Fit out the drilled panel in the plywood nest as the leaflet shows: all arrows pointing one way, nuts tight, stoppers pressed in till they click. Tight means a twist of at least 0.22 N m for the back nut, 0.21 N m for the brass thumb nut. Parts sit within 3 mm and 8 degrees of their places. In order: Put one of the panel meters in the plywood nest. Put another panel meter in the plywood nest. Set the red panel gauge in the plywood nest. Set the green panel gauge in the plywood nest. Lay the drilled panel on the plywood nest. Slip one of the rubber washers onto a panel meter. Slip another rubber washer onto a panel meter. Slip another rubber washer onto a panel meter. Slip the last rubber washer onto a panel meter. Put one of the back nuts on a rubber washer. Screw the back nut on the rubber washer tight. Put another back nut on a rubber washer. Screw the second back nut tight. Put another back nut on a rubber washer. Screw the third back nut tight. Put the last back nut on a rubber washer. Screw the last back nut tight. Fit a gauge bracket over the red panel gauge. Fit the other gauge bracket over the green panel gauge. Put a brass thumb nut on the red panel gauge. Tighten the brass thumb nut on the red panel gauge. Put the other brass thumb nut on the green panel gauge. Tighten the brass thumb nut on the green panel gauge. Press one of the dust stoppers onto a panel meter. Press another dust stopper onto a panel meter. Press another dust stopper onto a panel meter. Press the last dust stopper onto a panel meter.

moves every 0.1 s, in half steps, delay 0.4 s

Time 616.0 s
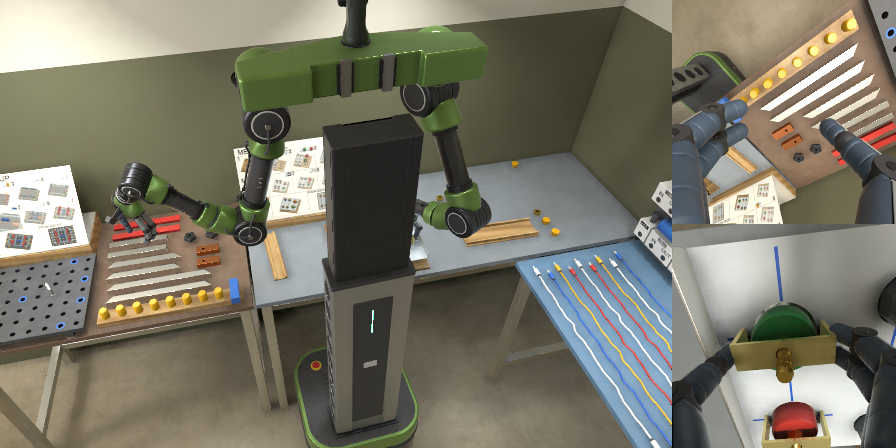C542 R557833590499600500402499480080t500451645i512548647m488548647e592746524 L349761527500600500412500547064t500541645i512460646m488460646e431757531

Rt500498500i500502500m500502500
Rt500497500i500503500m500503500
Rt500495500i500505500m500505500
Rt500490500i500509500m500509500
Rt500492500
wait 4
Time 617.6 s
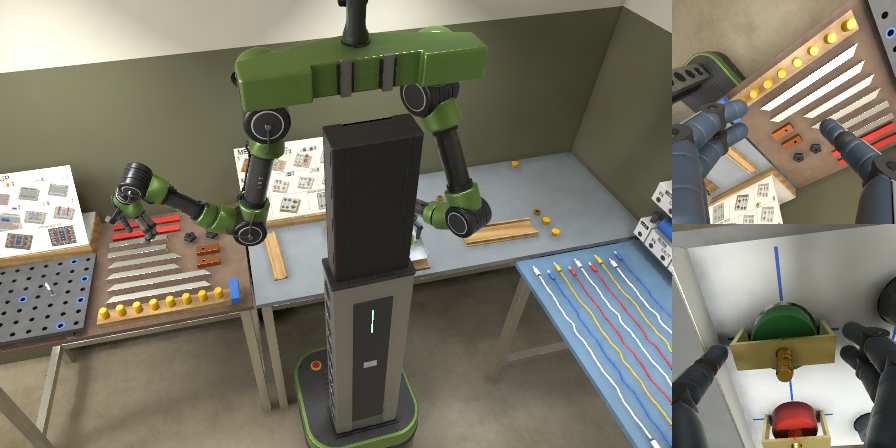C542 R557832590500600500402500480101t500440646i512559647m488559647e592746524 L349761527500600500412500547064t500541645i512460646m488460646e431757531

R456488630498446499500
R452498646498440499500
R449504653501436498500
R451506655503434499500
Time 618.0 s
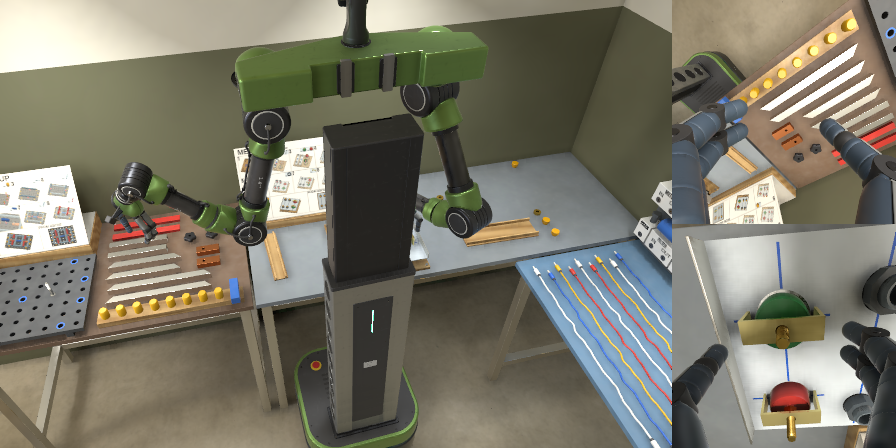C542 R556824593499600500403499475101t500440646i512559647m488559647e591746523 L349761527500600500412500547064t500541645i512460646m488460646e431757531

R451506655503434499500
R451506655502434501500
R449506653502434501500
R449506653502436501500
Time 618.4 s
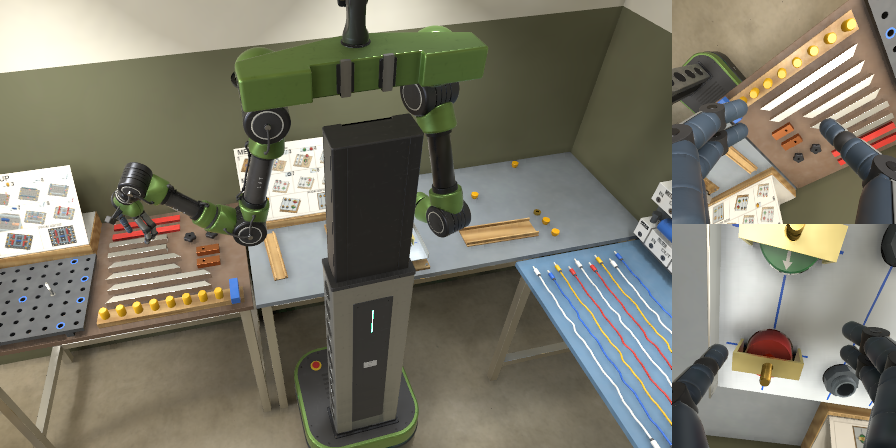C542 R549823615499600499416499446101t500440646i512559647m488559647e578754533 L349761527500600500412500547064t500541645i512460646m488460646e431757531

R449506653503436499500
R449506653502436501500
R448508652502434501500
R451514643502438501500
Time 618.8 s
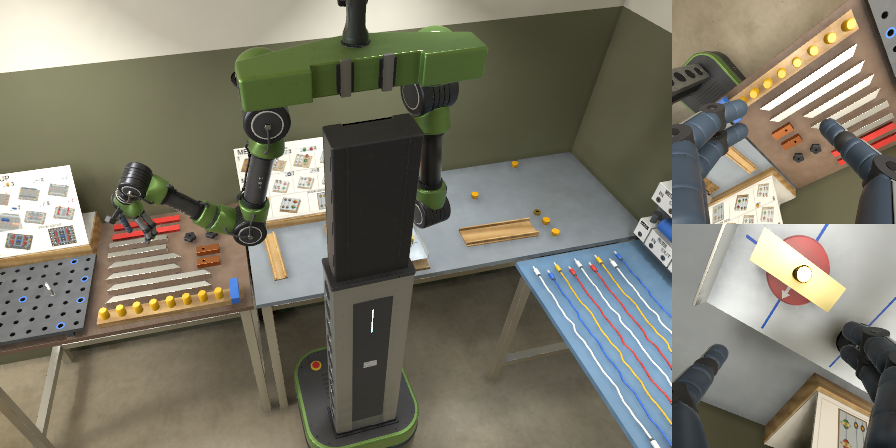C542 R541824639500600499440499420101t500440646i512559647m488559647e567759548 L349761527500600500412500547064t500541645i512460646m488460646e431757531

R460534616503450502500
R473552582503464502500
R486560543
R494550518
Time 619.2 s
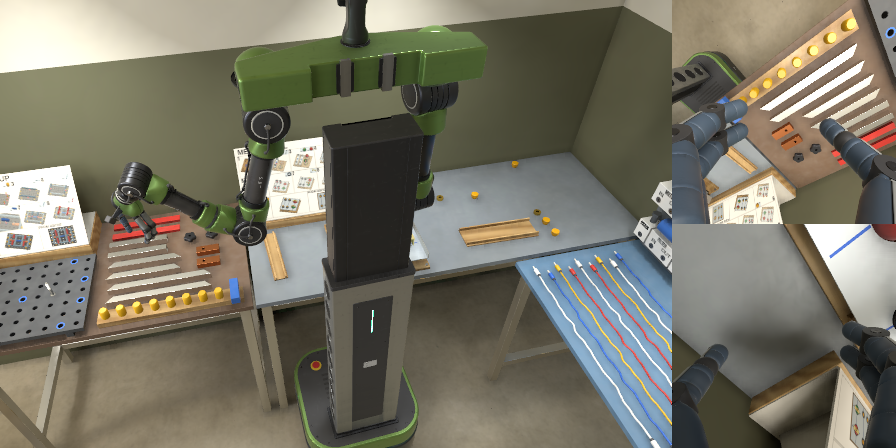C542 R532826664501600498472499404101t500440646i512559647m488559647e558760568 L349761527500600500412500547064t500541645i512460646m488460646e431757531

R499532502
hold
hold
hold
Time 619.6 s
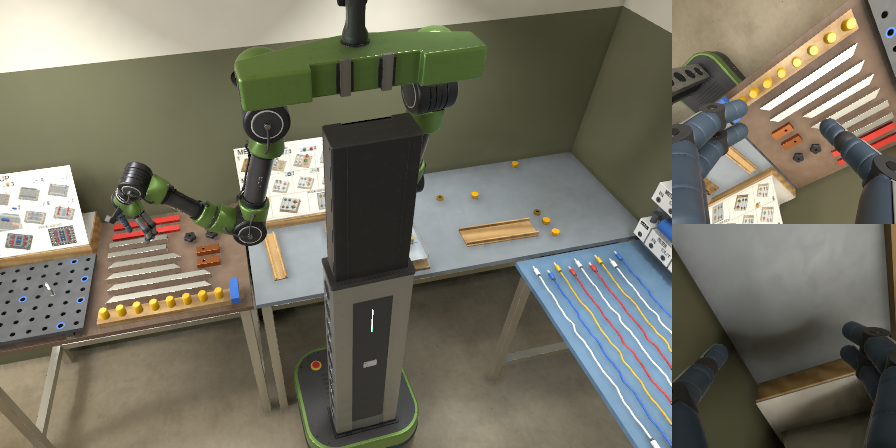C542 R527832680501600499495499400101t500440646i512559647m488559647e553757583 L348761528500600500412500547064t500541645i512460646m488460646e431757531

hold
hold
hold
R502500497
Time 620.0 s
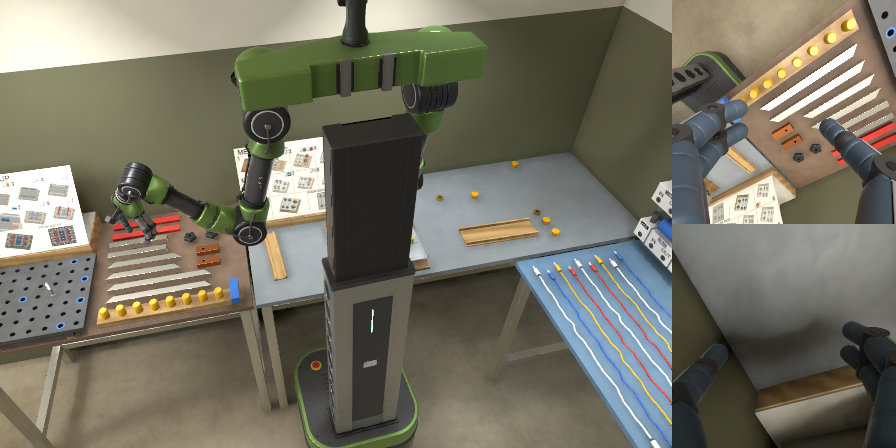C542 R527836680500600500496500400101t500440646i512559647m488559647e553757584 L349761527500600500412500547064t500541645i512460646m488460646e431757531

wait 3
B499499500
B497494500
B492484500
B486473500
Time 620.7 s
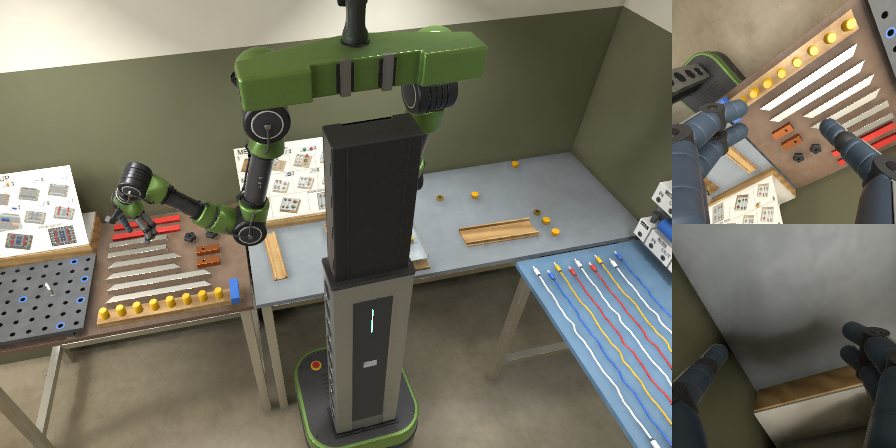C542 R527836680500600500496500400101t500440646i512559647m488559647e553757584 L349761527500600500412500547064t500541645i512460646m488460646e431757531

B481464500
B477456500
B474449500
B471444500
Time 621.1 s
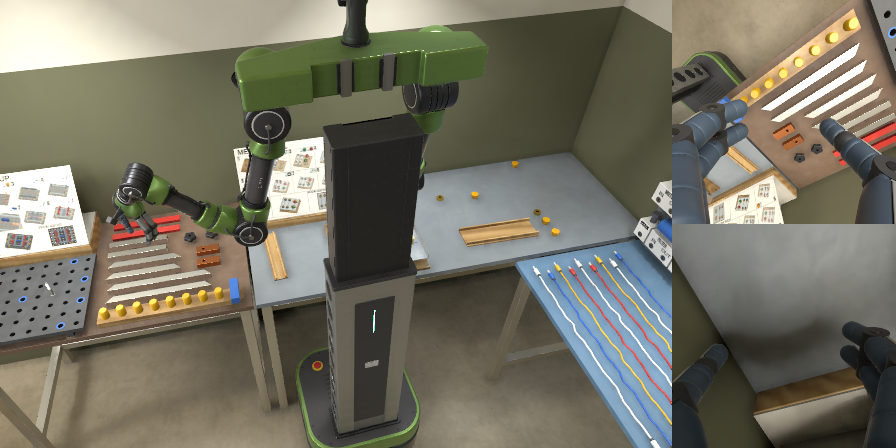C542 R529837680501600500496500400101t500440645i512559647m488559647e556757583 L350761527501600500412501547064t500541645i512460646m488460646e434757531

B470441500
R498498499 B469440500
B469440501
B469442501
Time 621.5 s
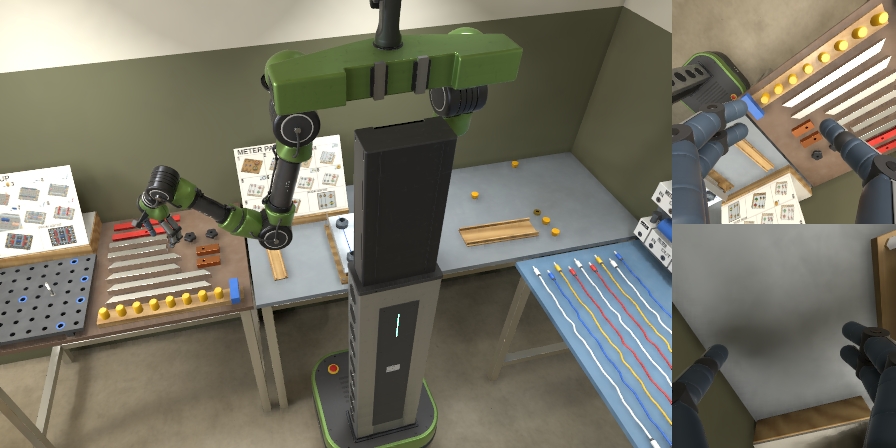C542 R549836675500600500496500400101t500440646i512559647m488559647e576757578 L371760522500600500412500547064t500541645i512460646m488460646e454757526

B471445500
B475451499
B479458500
B483467500
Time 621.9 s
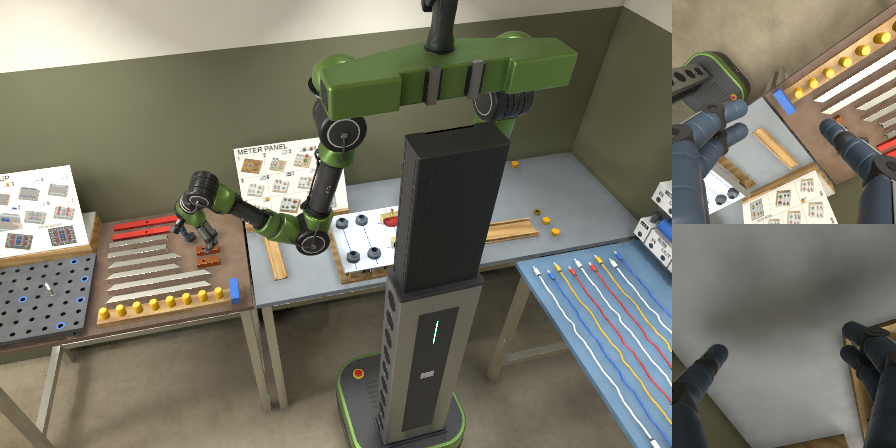C542 R576836668500600500496500400101t500440645i512559647m488559647e603757572 L399761516500600500412500547064t500541645i512460646m488460646e481757519

B487476500
B492486500
hold
hold
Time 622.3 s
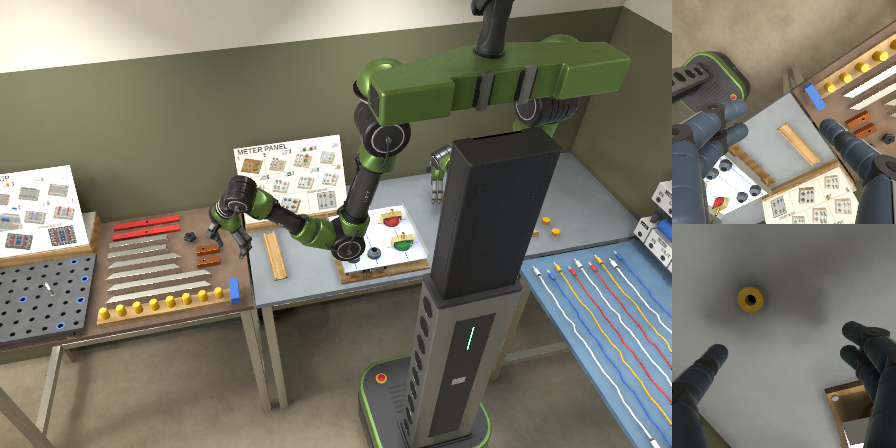C542 R600836663500600500496500400101t500440646i512559647m488559647e626757567 L423760510500600500412500547064t500541645i512460646m488460646e504757514

hold
hold
hold
hold
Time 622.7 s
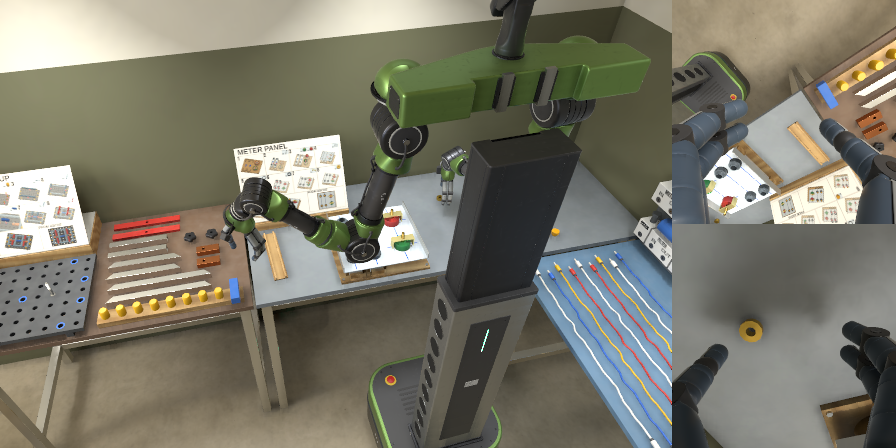C542 R608836661500600500496500400101t500440646i512559647m488559647e634757565 L430760508500600500412500547064t500541645i512460646m488460646e512757512

hold
hold
hold
hold
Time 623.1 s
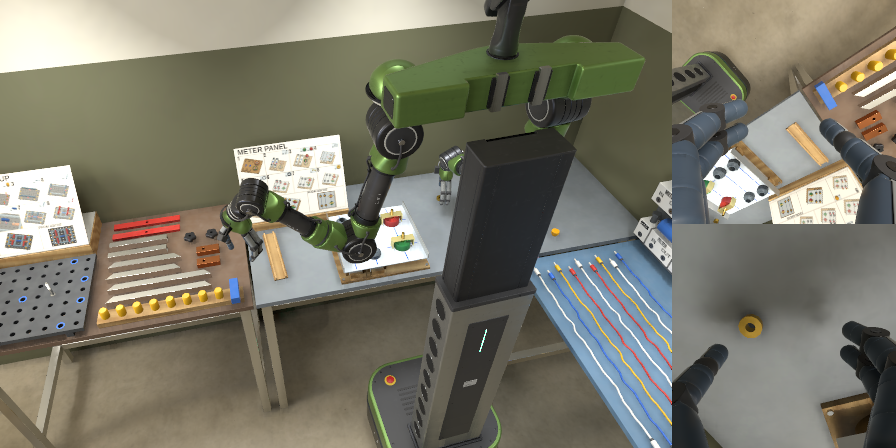C542 R606836661501600500496500400101t500440646i512559647m488559647e633757565 L428761508500600500412500547064t500541645i512460646m488460646e512757512

hold
hold
hold
R503498511
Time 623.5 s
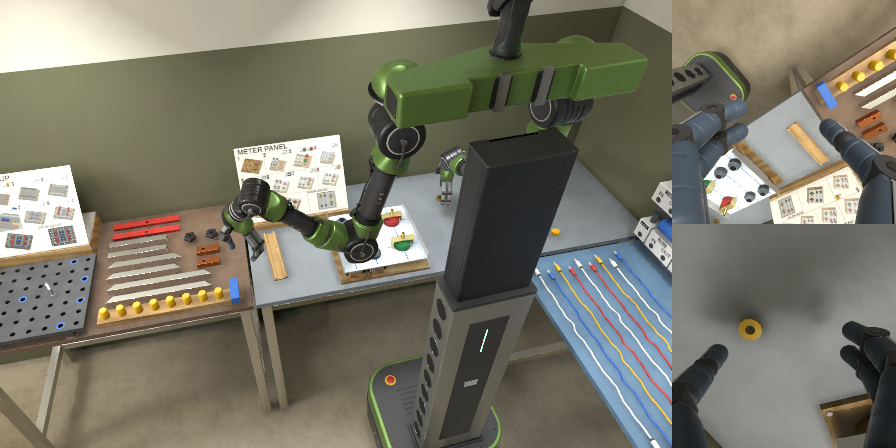C542 R607836661500600500496500400101t500440646i512559647m488559647e634757565 L429761508500600500412500547064t500541645i512460646m488460646e512757512

R502498524
R501498542
R500498551
R500496551
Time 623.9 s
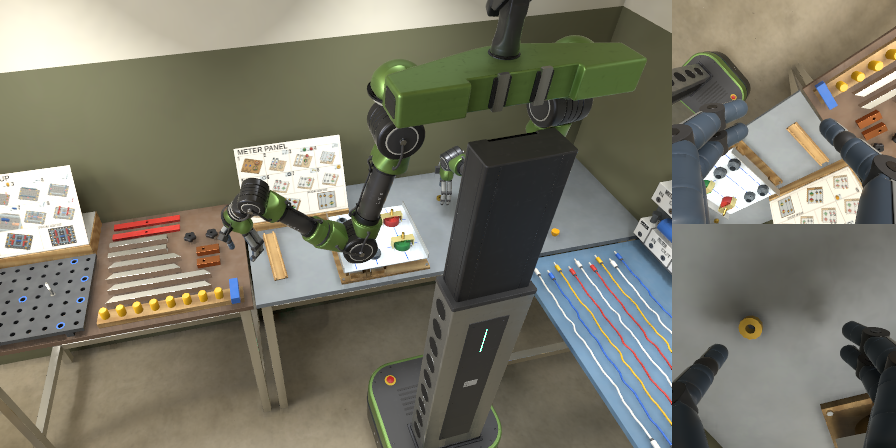C542 R607836661500600500496500400101t500440646i512559647m488559647e634757565 L429761508500600500412500547064t500541645i512460646m488460646e512757512

R502496540
R503498523
hold
hold
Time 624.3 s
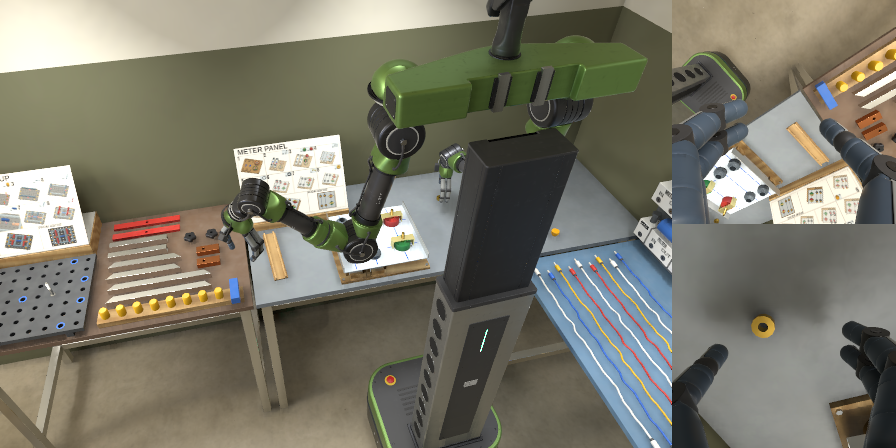C542 R607836666500600500496500400101t500440646i512559647m488559647e632755570 L429761508500600500412500547064t500541645i512460646m488460646e512757512

hold
hold
hold
R503516499502490501500t500508500i500492500m500492500
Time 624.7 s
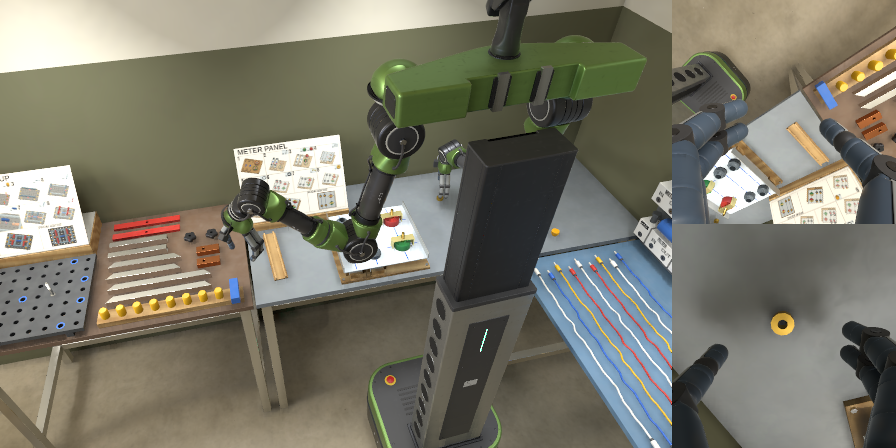C542 R607836671500600500496500400101t500440646i512559647m488559647e631754575 L429761508500600500412500547064t500541645i512460646m488460646e512757512

R504536500501480503500t500512500i500488500m500488500
R505562499499476502500t500512500i500488500m500488500
R504574500499480502500t500512500i500488500m500488500
R504570500500486500500t500512500i500488500m500488500
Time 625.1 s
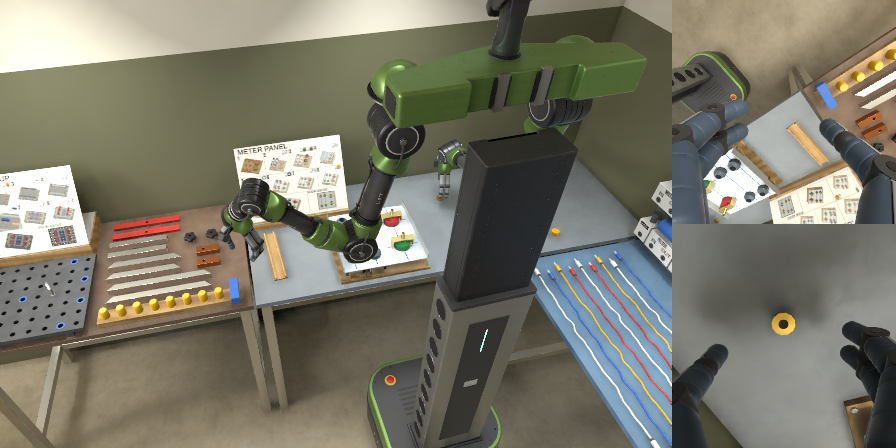C542 R607836672500600500496500400101t500440646i512558647m488559647e631754575 L429761508500600500412500547064t500541645i512460646m488460646e512757512

R503554499t500512500i500488500m500488500
R501532498t500512500i500488500m500488500
Rt500504500i500497500m500497500
Rt500515497i500489498m500489498
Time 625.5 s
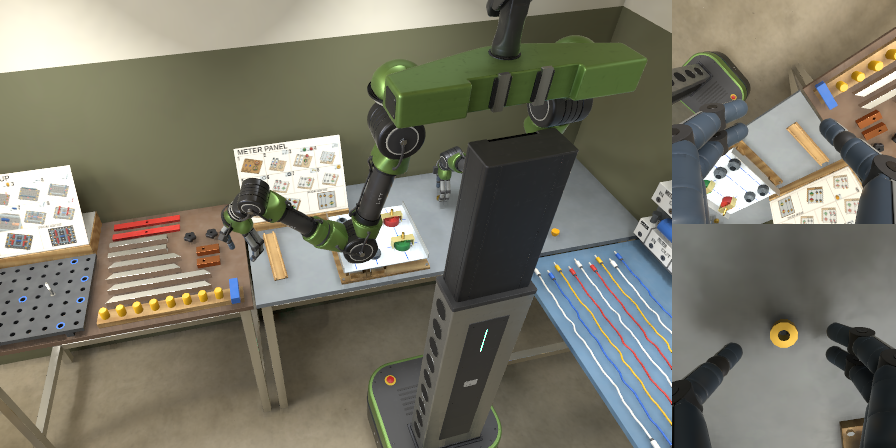C542 R607846672500600499508499400071t500455646i512543647m488544647e631752579 L429761508500600500412500547064t500541645i512460646m488460646e512757512

Rt500502500i500498500m500498500
Rt500514497i500489498m500489498
Rt500498501i500500501m500499501
Rt500507498i500494499m500494499
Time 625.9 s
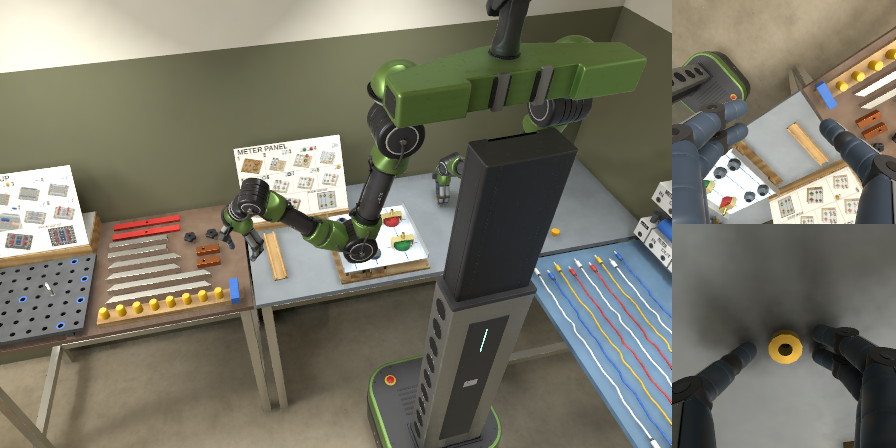C542 R607851672500600500510500401049t500467646i512533647m488533647e629750583 L429761508500600500412500547064t500541645i512460646m488460646e512757512

Rt500502502i500497501m500497501
Rt500502501
Rt500502502i500497501m500497501
Rt500502500i500496500m500496500
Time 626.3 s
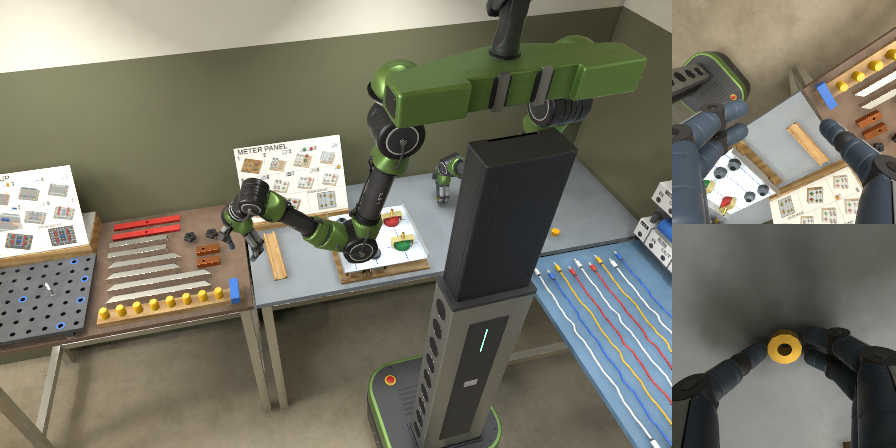C542 R607851672500600500510500401033t500476644i512526646m488526646e629750584 L429761508500600500412500547064t500541645i512460646m488460646e512757512

Rt500510497i500493498m500493498
Rt500519492i500486495m500486495
Rt500517493i500488496
R503490499t500514495
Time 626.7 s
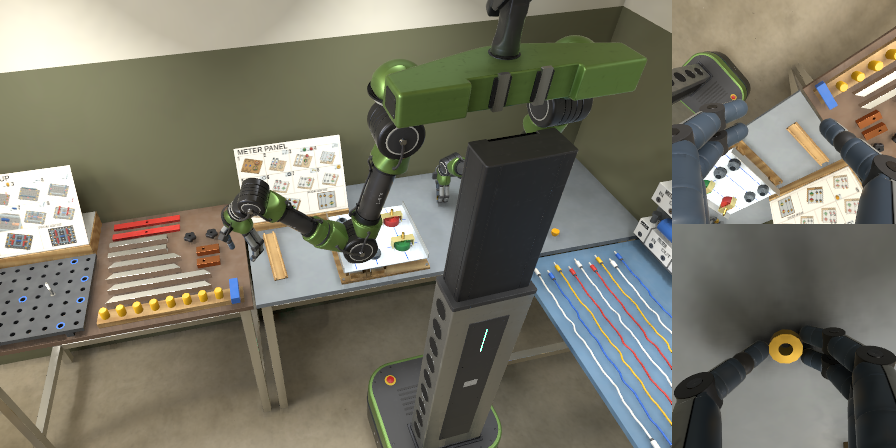C542 R607851672500600500510500401026t500479646i512522647m488522647e629750584 L429761508500600500412500547064t500541645i512460646m488460646e512757512

R503474499t500513495
R504448498
R504414498
R500384493
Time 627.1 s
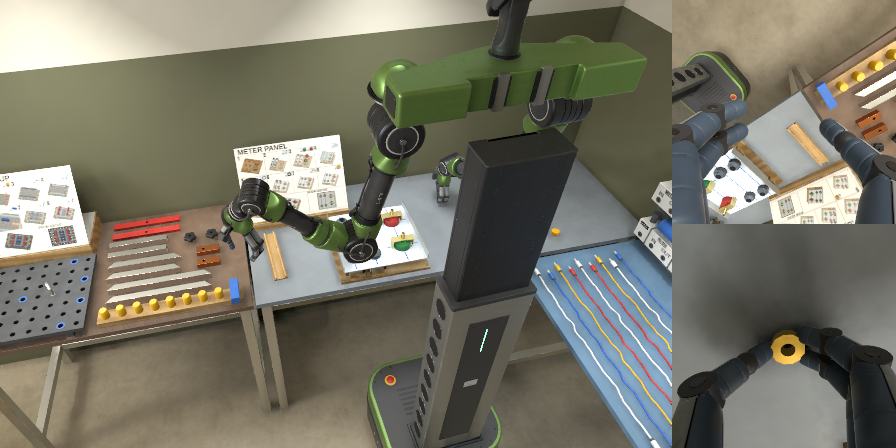C542 R607851672500600500510500401020t500483644i512519646m488520646e629750583 L429761508500600500412500547064t500541645i512460646m488460646e512757512

R491360488500498500500
R466370466500492500500
R431404439500482500500
R400442414500476500500
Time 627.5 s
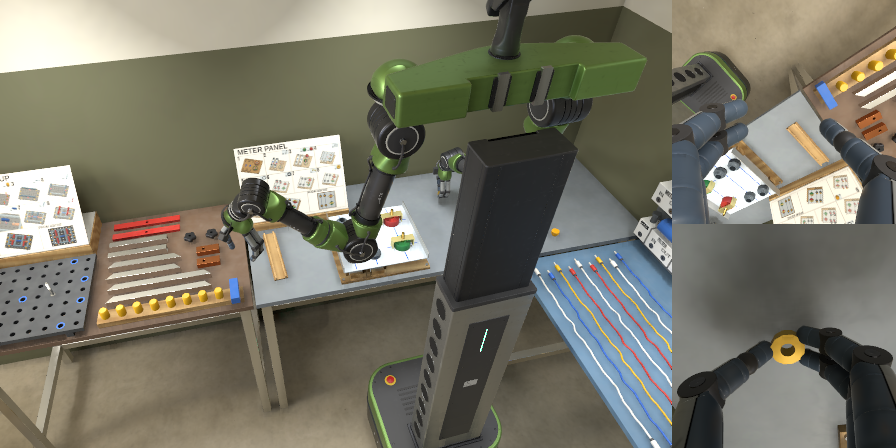C542 R607843672500600500510500400020t500483644i512519646m488520646e631752579 L429761508500600500412500547064t500541645i512460646m488460646e512757512

R381468398499470502500
R375478392499470502500
R375482389497468501500
R375482389498470499500
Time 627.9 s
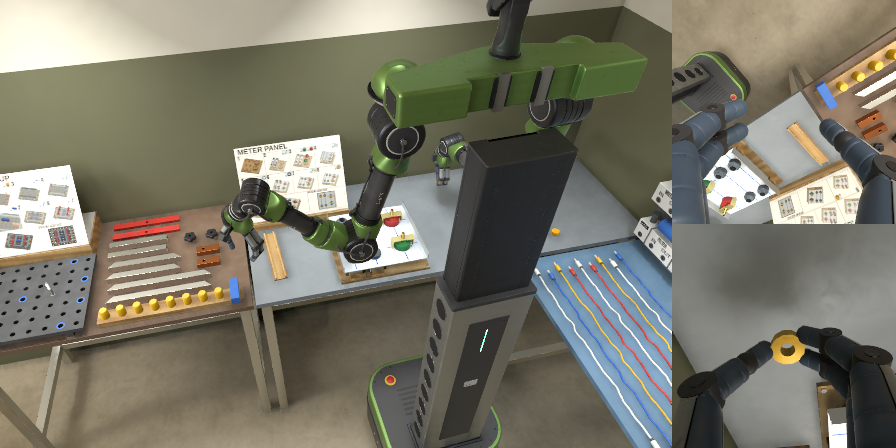C542 R601824666500600501515501401020t500483644i512519646m488520646e632756569 L429761508500600500412500547064t500541645i512460646m488460646e512757512

R374482391500470500500t500512496
R374484391499468502500
R374484391499468502500
R380484397499470502500
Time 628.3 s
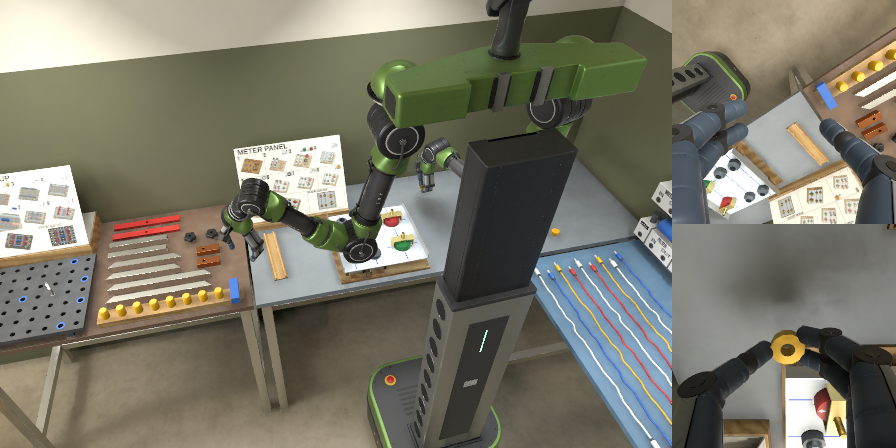C542 R581820650500600501531501405020t500483644i512519646m488520646e631758560 L429761508500600500412500547064t500541645i512460646m488460646e512757512

R391488406499474502500
R413496423499478502500t500512496i500490497m500489497
R441508447
R470514468499492502500t500511496
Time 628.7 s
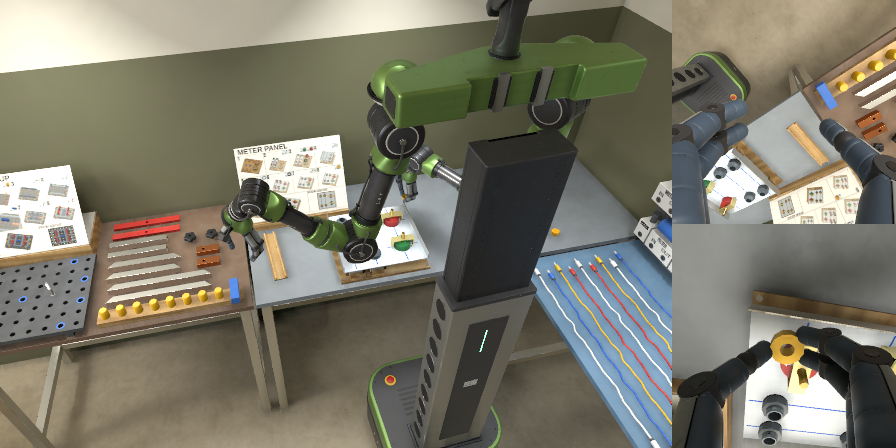C542 R561818633500600501547500412020t500482644i512519646m488519646e630758555 L429761508500600500412500547064t500541645i512460646m488460646e512757512

R488510486499496502500
Ri500491497m500490496
Rt500510497m500490497
hold
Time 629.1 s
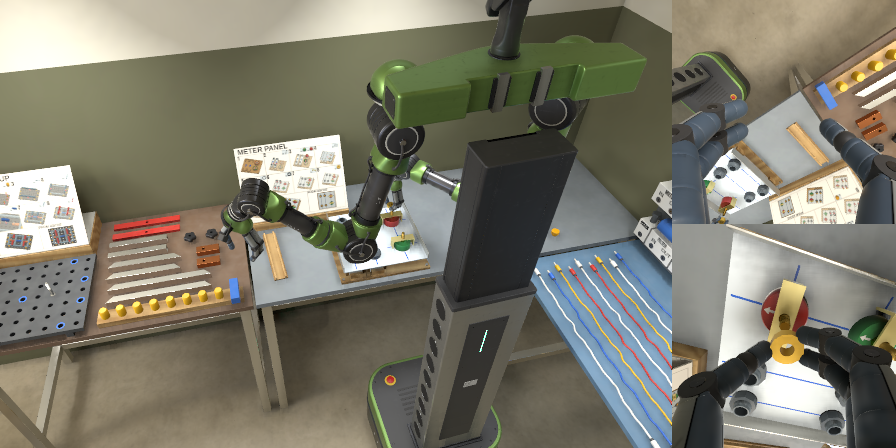C542 R547817621500600501557500418020t500482645i512519646m488519646e626758554 L429761508500600500412500547064t500541645i512460646m488460646e512757512

hold
R504500500t500510497i500492498m500491497
R507502504498500499500t500509497
R510504506i500493498m500492497
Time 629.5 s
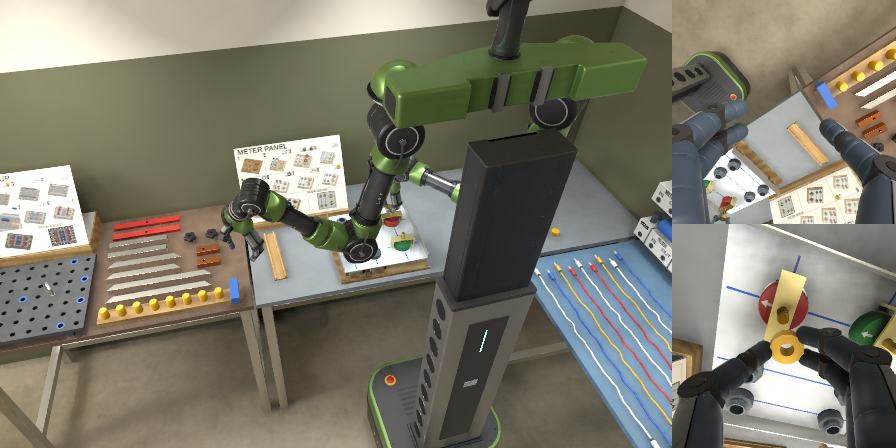C542 R546819620500600500558500418020t500482645i512519646m488519646e626758554 L429761508500600500412500547064t500541645i512460646m488460646e512757512

R512504507498500499500
R514504508498500499500t500508498
R514504508498500499500
R513504510498500499500i500494498m500493498
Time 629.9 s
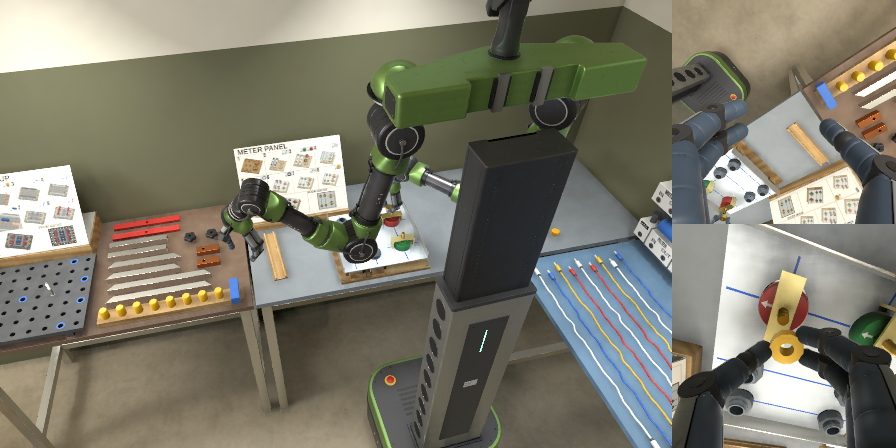C542 R546819620500600500558500418020t500481645i512519646m488519646e626758554 L429761508500600500412500547064t500541645i512460646m488460646e512757512

R513504510498500499500t500508497
R512506507498500499500m500494498
R510508503t500507497i500495498
R506512501t500507498
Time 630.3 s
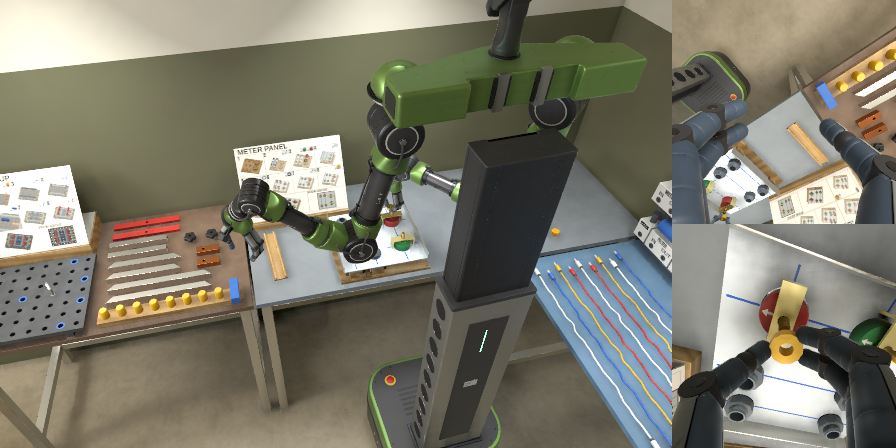C542 R548820622500600499558499418021t500481645i512519646m488519646e626758555 L429761508500600500412500547064t500541645i512460646m488460646e512757512

R503512499t500508498i500494498m500493498
R503512499t500510497i500492498m500491498
R501512498m500491497
R503514499
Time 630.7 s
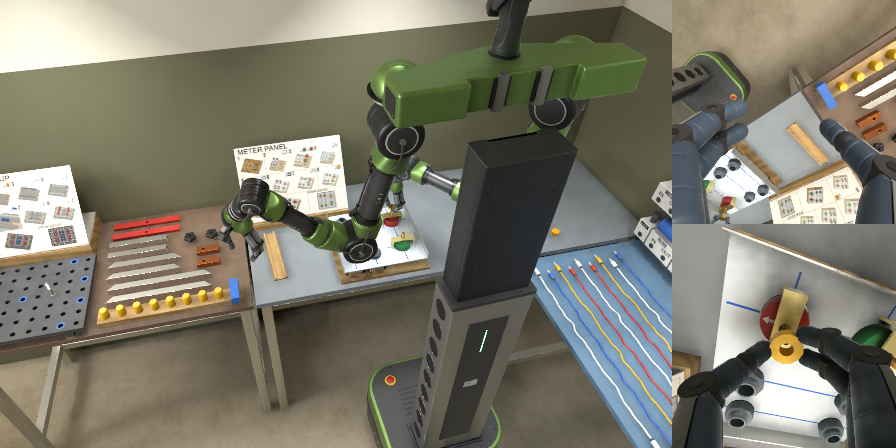C542 R549821623501600498558497418021t500481645i512519646m488519646e626758556 L429761508500600500412500547064t500541645i512460646m488460646e512757512

R503514499t500508497i500493498m500492497
R503514499t500507498i500494498m500493498
R503514499i500495498m500494498
R501514498t500506498
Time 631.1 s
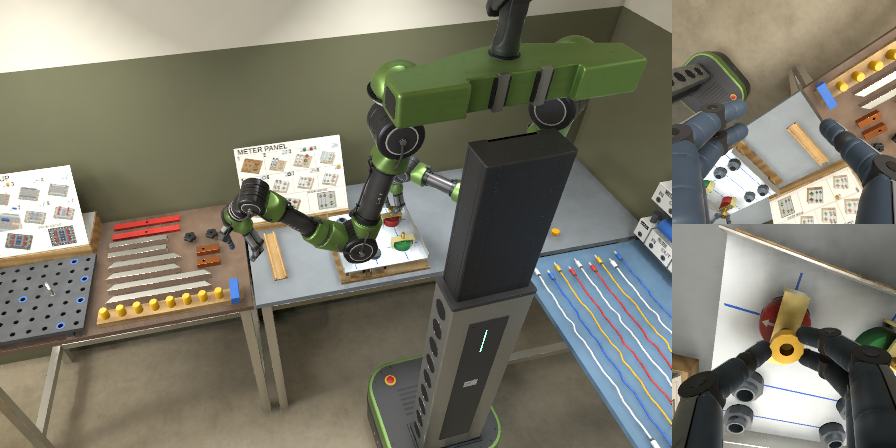C542 R549823623501600498558497418020t500481645i512519646m488519646e625758556 L429761508500600500412500547064t500541645i512460646m488460646e512757512

R502514497
R501510498
R503498499t500507498i500493498m500492498
Rt500508498
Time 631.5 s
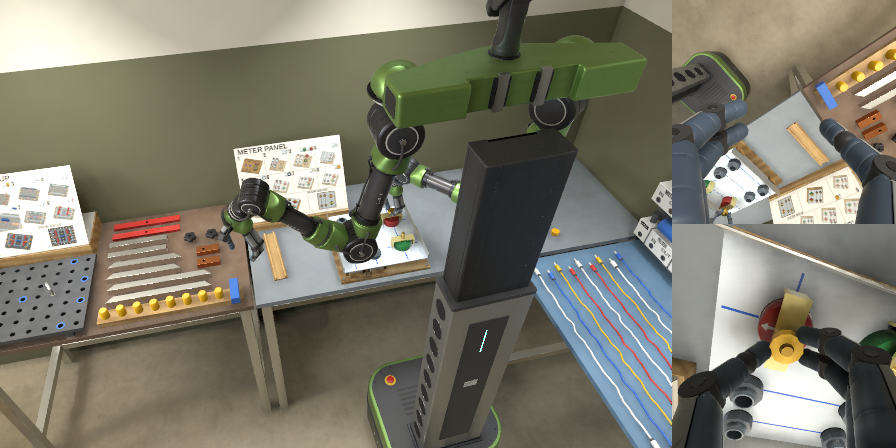C542 R549826624501600498558497418021t500481645i512519646m488519646e625758556 L429761508500600500412500547064t500541645i512460646m488460646e512757512

hold
Rt500508497m500492497
Ri500492498m500491497
hold
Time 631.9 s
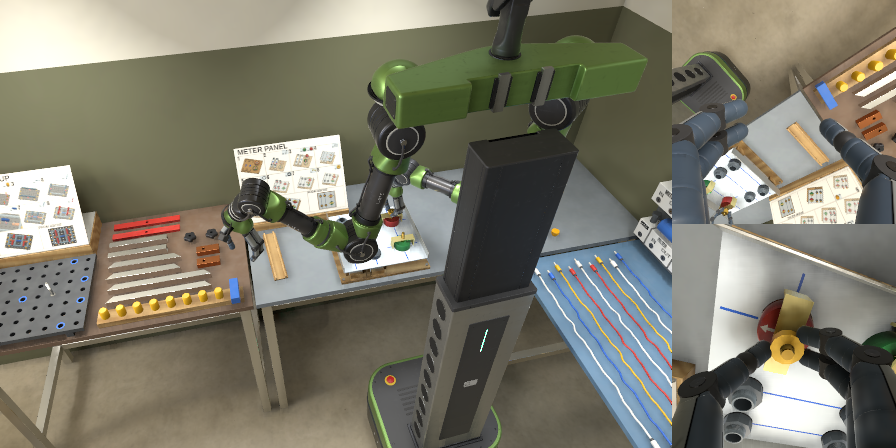C542 R549827624501600498558498418021t500482645i512519646m488520646e625758556 L429761508500600500412500547064t500541645i512460646m488460646e512757512

R502498497500504500500
R504500498500536500500
R503500499500578500500
R504500500500612500500
R504500500500632500500
R504500500503638499500
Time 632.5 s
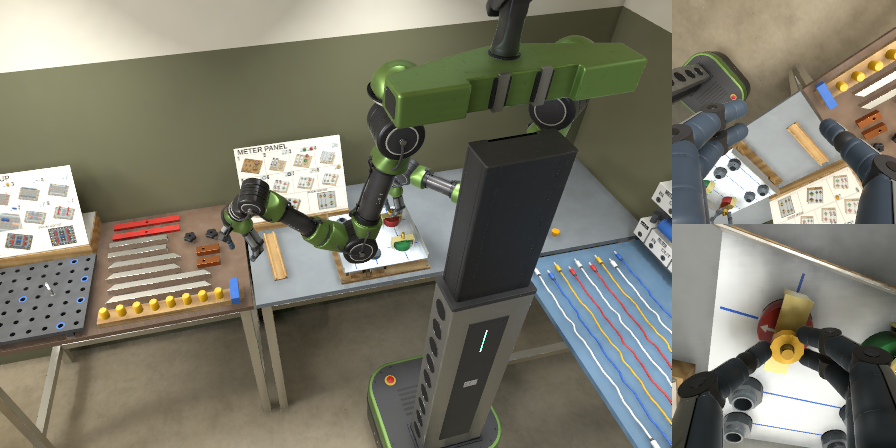C542 R549826623501600498557497418020t500482645i512519646m488520646e625758556 L429761508500600500412500547064t500541645i512460646m488460646e512757512

R505500499503642499500t500510497
R505500499501642498500
R505500499501644498500
R505500499499642497500
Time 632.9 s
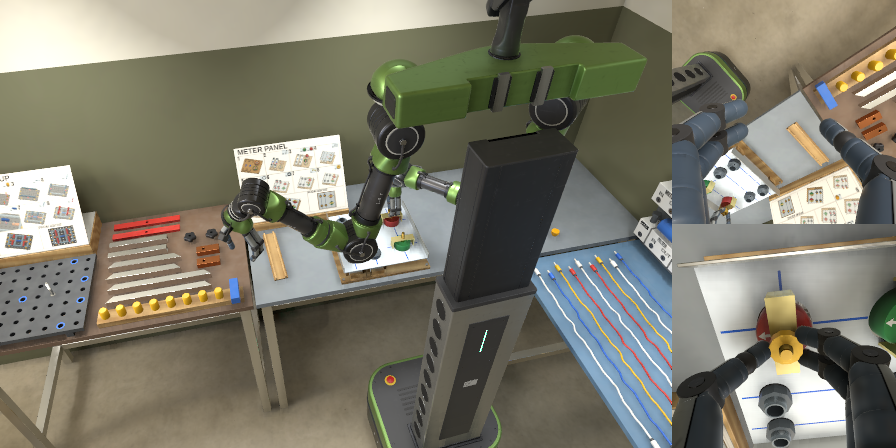C542 R550827623500600496512496401020t500481645i512518646m488519646e621757558 L429761508500600500412500547064t500541645i512460646m488460646e512757512

R506500497499642497500
R505500496499642497500
R505500496498642499500
R505500496498642499500
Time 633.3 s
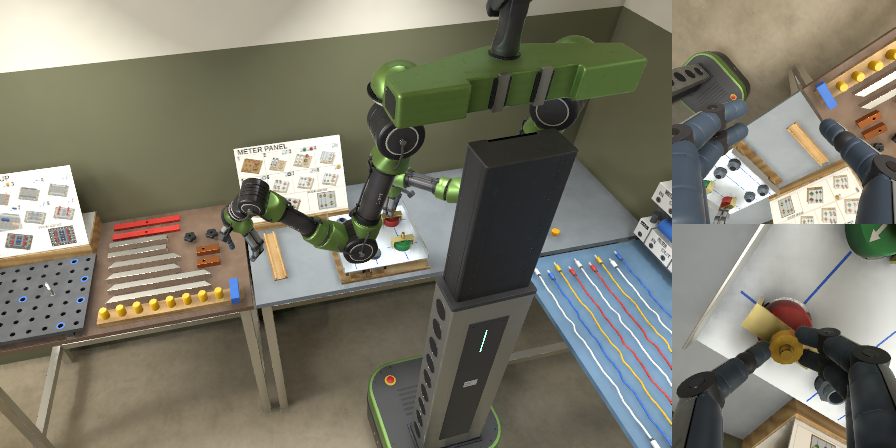C542 R550827624497600498439496421020t500481645i512518646m488519646e611753563 L429761508500600500412500547064t500541645i512460646m488460646e512757512

R505500496498640499500
R505500496497608498500
R505498496497566498500
hold
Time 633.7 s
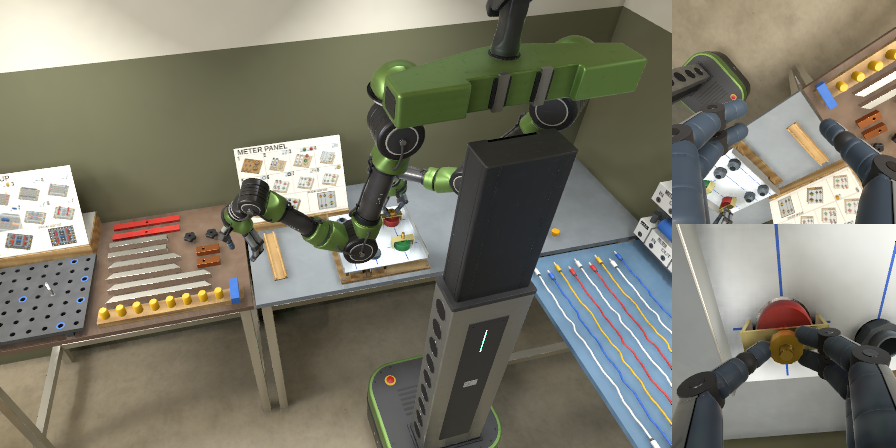C542 R550827623497600501401497486020t500481645i512518646m488519646e602747571 L429761508500600500412500547064t500541645i512460646m488460646e512757512

R504500498
hold
Rt500508498
hold
